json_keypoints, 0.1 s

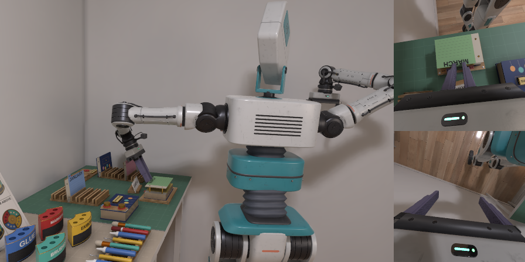R 285 -335 375, 0 0 -100, 0 100 0, 128. L 317 470 76, -11 -48 -87, -98 21 1, 18. Base. Camera -1027 360 561, 98 -8 -17, -7 -100 6
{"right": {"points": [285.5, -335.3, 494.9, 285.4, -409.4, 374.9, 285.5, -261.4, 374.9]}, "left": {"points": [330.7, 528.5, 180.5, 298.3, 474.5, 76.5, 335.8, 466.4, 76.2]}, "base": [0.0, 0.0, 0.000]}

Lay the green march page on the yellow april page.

{"left": {"points": [330.6, 528.3, 174.2, 307.2, 472.5, 70.1, 327.1, 468.2, 69.9]}}
